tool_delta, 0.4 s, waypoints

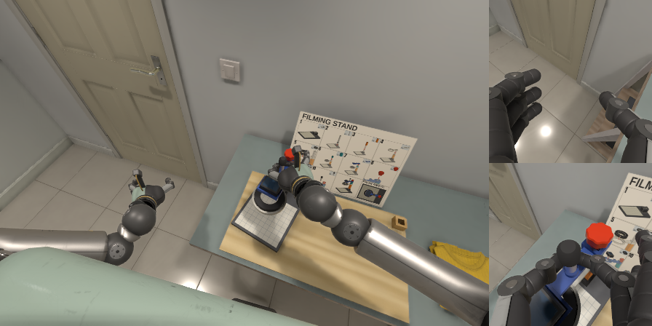R 117 574 416, -16 55 82, 97 -4 22, 10, tips 0 -15 144, 23 81 144, 0 12 146, -23 84 143. L -306 677 413, -20 57 79, 97 -1 25, 69, tips 0 44 145, 23 -43 147, 0 -43 147, -23 -43 146. Base. Camera 1633, 0 80 60, 100 0 0

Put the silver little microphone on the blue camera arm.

R500500501500500501504t500497500i500500500m500502500r500499500 L500500501499500501501t500501500i500500500m500500500r500500500 B500499500
